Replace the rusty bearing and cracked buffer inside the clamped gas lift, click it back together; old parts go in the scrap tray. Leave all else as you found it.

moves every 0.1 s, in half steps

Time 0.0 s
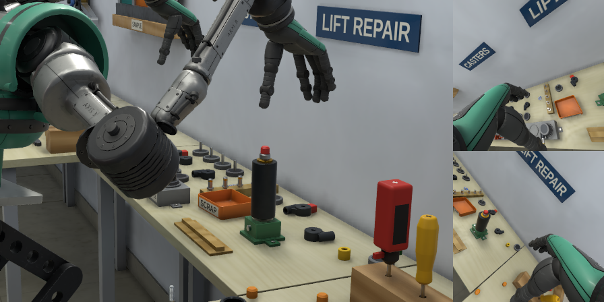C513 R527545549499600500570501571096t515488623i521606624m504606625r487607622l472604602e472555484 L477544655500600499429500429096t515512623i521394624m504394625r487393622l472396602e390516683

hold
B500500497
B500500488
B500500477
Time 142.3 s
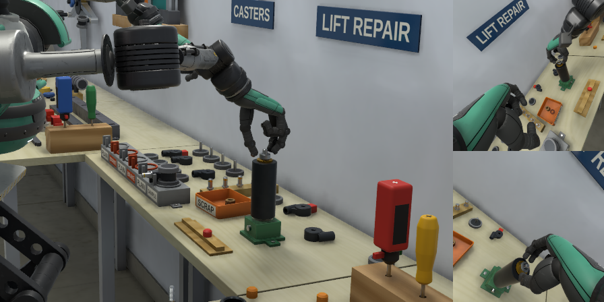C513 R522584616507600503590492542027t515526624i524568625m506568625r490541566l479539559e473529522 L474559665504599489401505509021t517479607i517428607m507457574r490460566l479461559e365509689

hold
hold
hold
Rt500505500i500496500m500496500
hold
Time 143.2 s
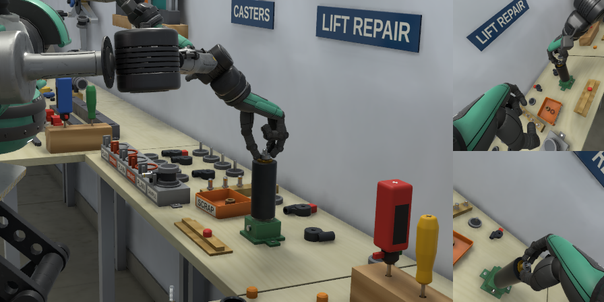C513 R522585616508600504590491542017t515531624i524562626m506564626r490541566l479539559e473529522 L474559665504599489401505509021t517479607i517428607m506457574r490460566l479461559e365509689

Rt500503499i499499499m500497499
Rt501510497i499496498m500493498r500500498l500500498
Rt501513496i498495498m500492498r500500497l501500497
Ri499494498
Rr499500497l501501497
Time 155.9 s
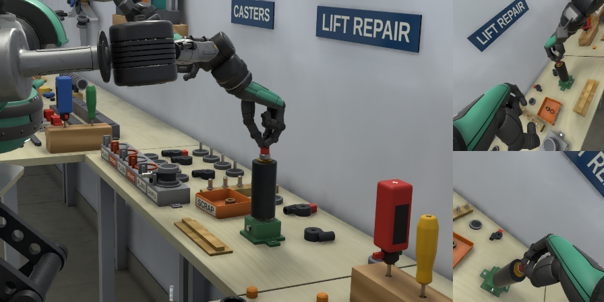C513 R521580616506600503590494542000t514543622i523553624m506551622r490540560l479540554e472527523 L473559664504599489401505509021t517479607i517428607m506457574r490460566l479461559e365509689

R507504503500500500500
hold
Rm500501501l500500501
hold
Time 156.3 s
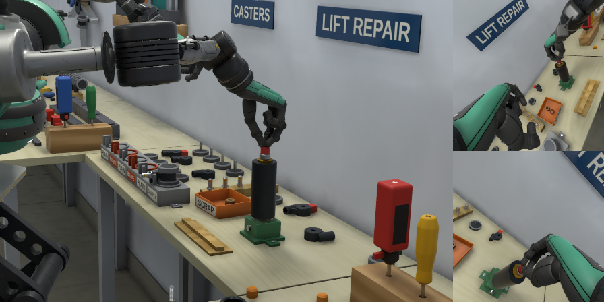C513 R522579616506600503590494543000t515541623i523553624m506552623r490541560l479540555e472527523 L474559665504599489401505509021t517479607i517428607m506457574r490460566l479461559e365510689

hold
R503506500
R503504500
R502502499
R500500497
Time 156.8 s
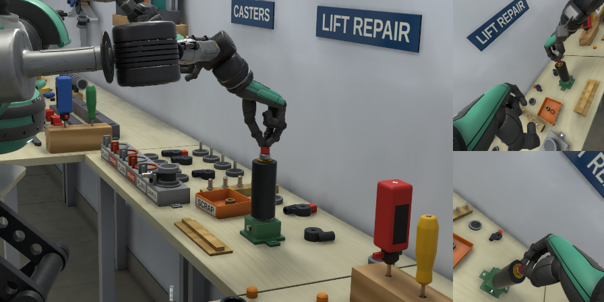C513 R522579616506600503590494543000t515542623i523553624m506552623r490541561l478540555e472527523 L474559665504599489401505509021t517479607i517428607m506457574r490460566l479461559e365510689

R500494497498500501500
R502482496498502504500
R502478499498502504500i500499500
Rt501503499i500498500r500500499l500500499
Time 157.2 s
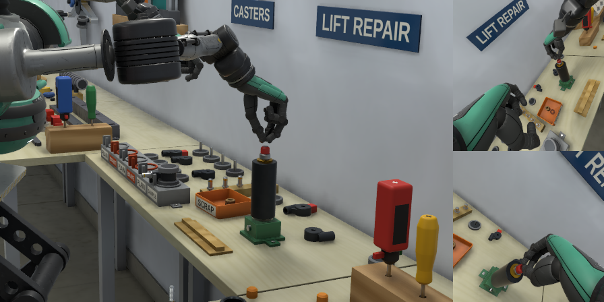C513 R522577616504600502591496542000t515542622i523553624m506552623r490541561l478540555e472526523 L474559665504599489401505509021t517479607i517428607m506457574r490460566l479461559e365510689

Rt501504499m500499500
Rt500495502i500503501m501504502r500500504l500500503
hold
Rt499489502i501509501m501509502
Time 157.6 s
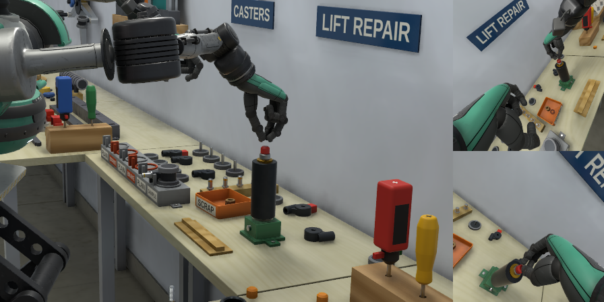C513 R522576616503600501591496542000t515540624i523555625m506555625r490541563l478540557e472526523 L474559665504599489401505509021t517479607i517428607m506457574r490460566l479461559e365509689

Rt500488501i500511501m500511501r500500502l500500502
Ri500509500m500509500
Rr500499501
Rr500499501l501499501
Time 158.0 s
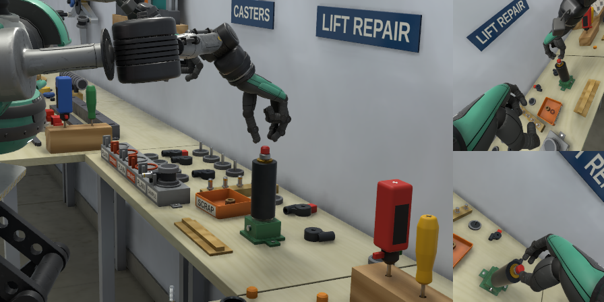C513 R522576616503600501591496542022t515528625i524565625m506565625r490541565l478540559e472526523 L474559665504599489401505509021t517479607i517428607m506457574r490460566l479461559e365509689

hold
R499504498
R498516497500500497500
R496524498504500495500
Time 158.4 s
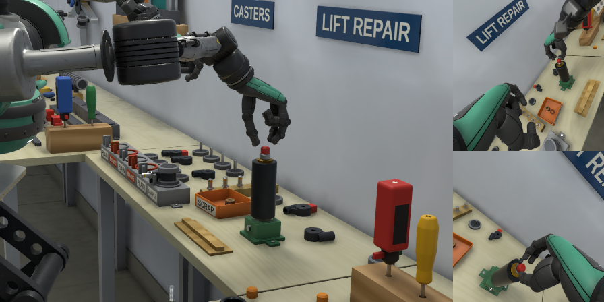C513 R522579615505600502591495542023t515528625i524566625m506566625r490540566l479539560e472526523 L474559665504599489401505509021t517479607i517428607m507457574r490460566l479461559e365509689

R496526498504500495500
R499520498502500496500e500504493
Re499498498
hold
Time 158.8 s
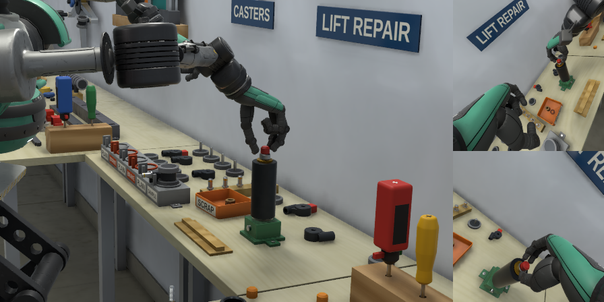C513 R522582615507600503591492542023t515528625i524566625m506566625r490540566l479539560e472528521 L474559665504599489401505509021t517479607i517428607m506457574r490460566l479461559e365509689

hold
hold
Rt500507500i500496500m500495500
hold
Rt500507500i500496500m500495500
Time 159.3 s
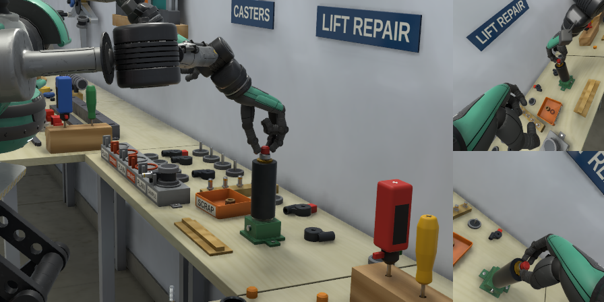C513 R522582615507600503591492542014t515533625i524563625m507563626r490540566l479539560e472528522 L474559665504599489401504509021t517479607i517428607m506457574r490460566l479461559e365509689

Rt500506499i500496500m500500499
Rt500501499i500495500m500500499
Rt500505498i500499499m500496498
Rt501511496i499496498m499492498r500500498l500500498
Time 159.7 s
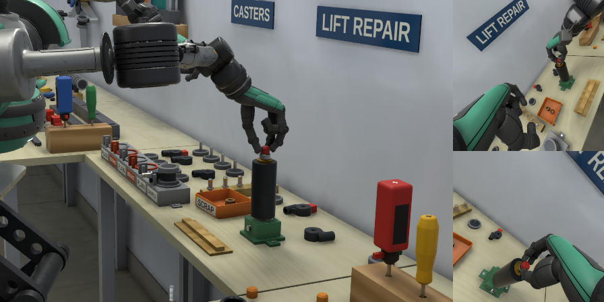C513 R522582615507600503591492542012t515534624i524561625m507562625r490540566l479539560e472528522 L474559665504599489401505509021t517479607i517428607m507457574r490460566l479461559e365509689

Rt501515496i499495498m499491498r500500497
Rt501514496l501500497
R498496501m500493497r500500497
R500494500i499494498r500500497l501501497
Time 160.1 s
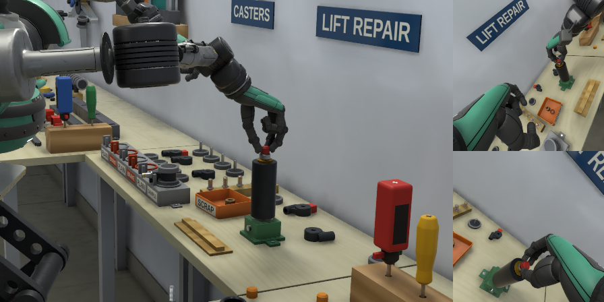C513 R522582615507600503591492542010t515536624i524561625m506561626r491540562l479539556e472528522 L474559665504599489401505509021t517479607i517428607m506457574r490460566l479461559e365509689

hold
Rt501515495i498493498m500492497r500500497l500500498
Rt502518494m500491496l500500498
Rt502518493i498492497r500500497l500500498
Rt501509497i500496499m500495498r500500499l500500499
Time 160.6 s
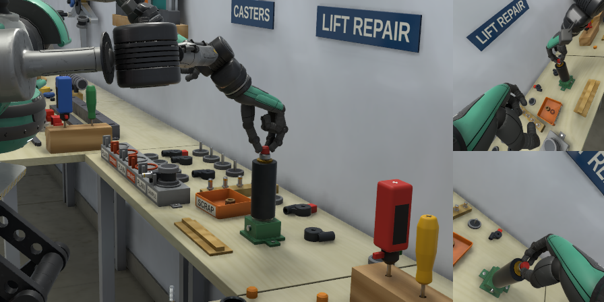C513 R522582615507600503591492542010t515535624i524560625m506561626r491540558l479540553e472527522 L474559665504599489401505509021t517479607i517428607m507457574r490460566l479461559e365509689

R498498501t500499500i501500500m499500500r500500501l500500501
Rt500499500i500501500m500501500
Rt500499500i500502500m500502500
Rt500499500i500503500m500502500r500500501
Rt500498500i500503500m500503500
Rt500491500i500508500m500508500r500500502l500500502
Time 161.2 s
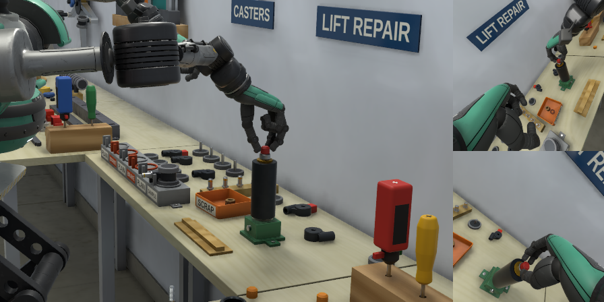C513 R522581615507600503591492542016t515533625i524564625m506564626r491540560l479540554e472527522 L474559665504599489401505509021t517479607i517428607m507457574r490460566l479461559e365509689

Rt500486500i500513500m500512499r499501504l500500503
R500492497t500482500i500517500m500515499l500500503
R500478497t500483500i500516500m500514500r499501503
R498460497i500509500m500509500r500500502l500500502
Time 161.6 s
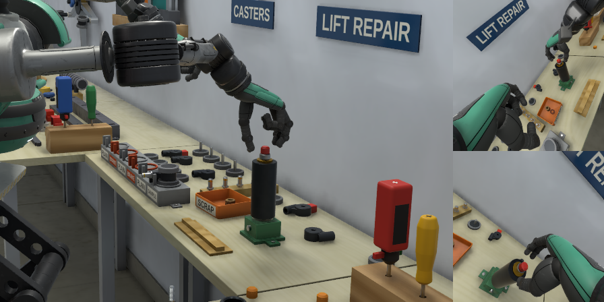C513 R522579615507600503591492542051t515515625i524581625m506580625r490541564l478540557e472527521 L474559665504599489401504509021t517479607i517428607m507457574r490460566l479461559e365509689

R495444493r500500502
R488432476e496464473
R477430450l500499501e495462447
R468438427e491468421
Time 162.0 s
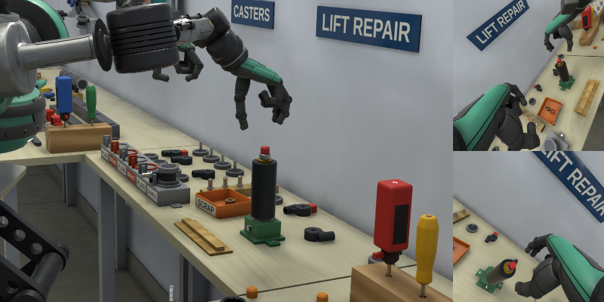C513 R519566610508600503590492542061t515509625i524585625m506585625r490541566l478540559e471520515 L474559665504599489401505509021t517479607i517428607m506457574r490460566l479461559e365509689

R461458410l501499501e486478407
R459474407e480484406
R458484410e475490410
R464486425
